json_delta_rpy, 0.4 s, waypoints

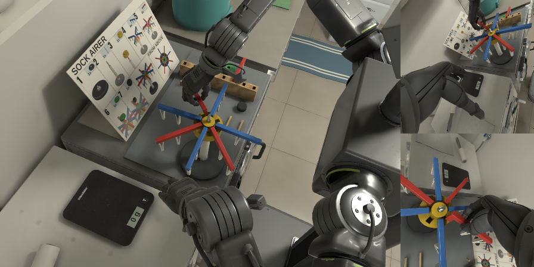R 458 -10 263, -8 -25 -97, 66 72 -24, 7, tips 12 30 105, 21 49 106, 5 51 105, -8 36 47, -18 35 43. L 337 306 344, -6 5 -100, -82 57 8, 81, tips 13 10 103, 18 -89 104, 3 -90 105, -11 -90 102, -24 -88 86. Base. Camera 264 512 939, 18 -52 -83, -91 -42 7

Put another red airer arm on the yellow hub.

{"right": {"position": {"x": -1.6, "y": 2.3, "z": -7.2}, "rotation": {"roll": -1.3, "pitch": -2.9, "yaw": -2.2}, "grip": 0.00, "thumb": {"thumb_x": 1.4, "thumb_y": 13.6, "thumb_z": -4.7}, "index": {"index_x": -2.1, "index_y": -7.5, "index_z": -2.9}, "middle": {"middle_x": -0.4, "middle_y": -5.1, "middle_z": -2.5}, "ring": {"ring_x": -0.1, "ring_y": -0.7, "ring_z": 0.7}, "little": {"little_x": 0.2, "little_y": 0.0, "little_z": 0.0}}, "left": {"position": {"x": 0.2, "y": 0.0, "z": -0.1}, "thumb": {"thumb_x": 0.0, "thumb_y": -0.1, "thumb_z": 0.0}}, "base": {"forward": -0.1, "left": 0.1, "turn_left": 0.0}}
